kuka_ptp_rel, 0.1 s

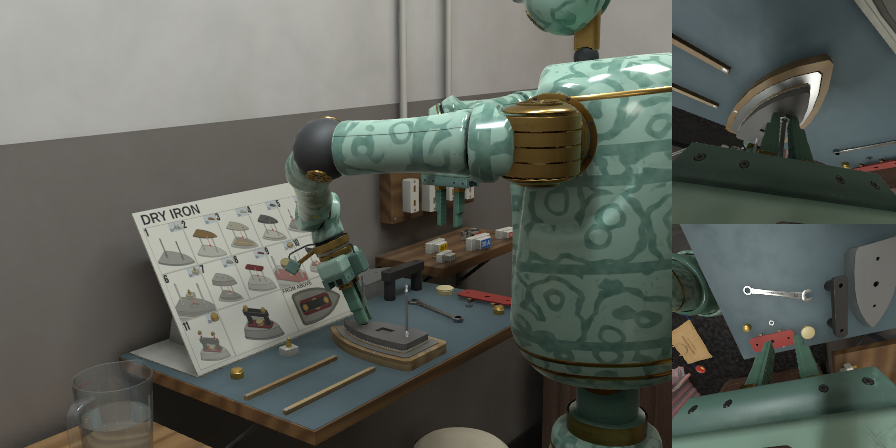R joints 94 61 -92 126 122 -106 21, 377 -248 182, 0 1 -100, 98 -20 -1, 28. L joints 95 9 -122 73 -79 82 -141, 428 41 55, -39 -7 -92, 19 -98 0, 12. Torso joints 374. Base. Camera -248 1285 525, 49 -84 -21, -87 -50 -3

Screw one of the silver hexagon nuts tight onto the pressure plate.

L: PTP_REL {A1 0.19, A2 -0.01, A3 -0.08, A4 0.13, A5 -0.05, A6 0.19, A7 -0.12}
L: GRIP(23.3)
